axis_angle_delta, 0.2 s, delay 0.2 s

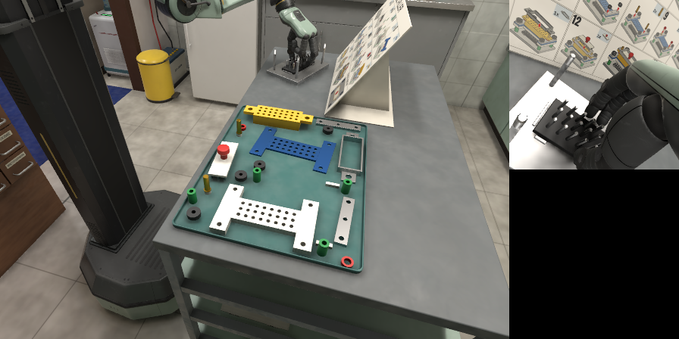R 496 453 925, -2 -2 -100, 93 -36 -1, 43, tips 20 25 149, 31 87 150, 8 87 150, -13 48 79. Camera 703 -604 1370, -24 70 -68, 94 34 1

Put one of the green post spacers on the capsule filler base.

position: 0.0 -0.1 1.8; gripper: 4.3; thumb: 0.0 0.0 0.0; index: 0.0 0.0 0.0; middle: 0.0 0.0 0.0; ring: 0.0 0.0 0.0
